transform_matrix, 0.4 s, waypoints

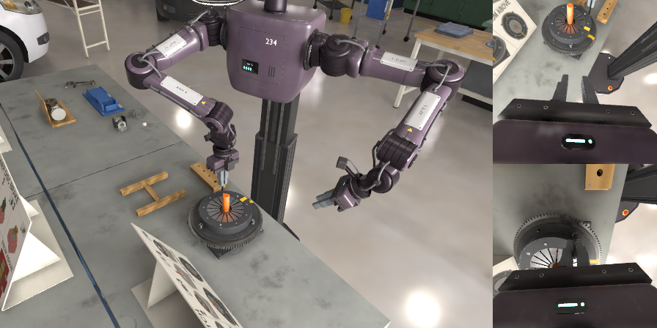R 307 -33 135, 1 1 -100, -95 31 0, 6. L 359 327 251, 0 -67 -74, -100 0 0, 24. Base. Camera 1138 446 951, -72 -34 -61, -46 89 5
right matrix: -0.315 -0.949 0.005 0.307 -0.949 0.315 0.006 -0.033 -0.008 -0.003 -1.000 0.135; gripper: 0.006
left matrix: -0.002 -1.000 -0.003 0.359 -0.739 0.004 -0.673 0.327 0.673 0.001 -0.739 0.251; gripper: 0.024
base: 0.000 0.000 0.000

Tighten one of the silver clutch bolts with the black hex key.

right matrix: -0.836 -0.548 0.005 0.306 -0.548 0.836 -0.001 -0.032 -0.004 -0.003 -1.000 0.139; gripper: 0.000
left matrix: -0.002 -1.000 -0.003 0.359 -0.739 0.004 -0.673 0.327 0.673 0.001 -0.739 0.252
